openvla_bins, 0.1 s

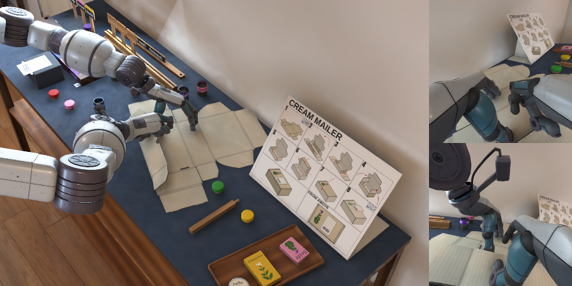R -194 -34 1836, 25 30 92, 92 -38 -13, 29, tips 26 25 133, 24 94 138, 8 55 93. L -137 -52 1879, 12 90 41, -98 17 -9, 92, tips 23 -7 154, 30 -118 155, 6 -120 154. Base. Camera 1324, 0 -70 -71

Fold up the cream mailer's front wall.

128 125 125 128 129 127 68 128 128 128 128 128 128 128 128 128 128 128 128 128 128 128 211 128 128 128 128 128 128 128 128 128 128 128 128
